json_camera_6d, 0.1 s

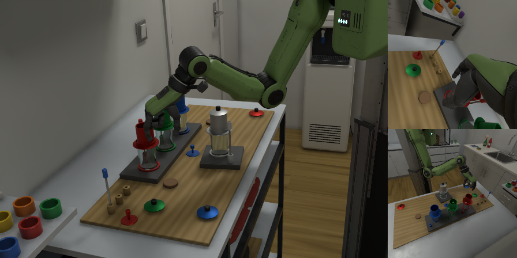R -87 15 1247, 4 86 51, -96 17 -21, 38, tips 15 11 124, 15 83 126, 6 43 74, -10 40 67. Base. Camera 709, -6 -90 -42
{"arm": {"position": [-0.087, 0.015, 1.247], "rotation": [0.273, 0.483, -0.832, -0.961, 0.174, -0.215], "gripper": 0.038, "thumb": [0.015, 0.011, 0.124], "index": [0.015, 0.083, 0.126], "middle": [0.006, 0.043, 0.074], "ring": [-0.010, 0.040, 0.067]}, "base": [0.000, 0.000, 0.000]}

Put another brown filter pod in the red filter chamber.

{"arm": {"position": [-0.076, 0.063, 1.261], "rotation": [0.339, 0.470, -0.815, -0.940, 0.201, -0.275], "gripper": 0.038, "thumb": [0.015, 0.011, 0.124], "index": [0.015, 0.084, 0.125], "middle": [0.006, 0.043, 0.075], "ring": [-0.010, 0.040, 0.067]}, "base": [0.000, 0.000, 0.000]}
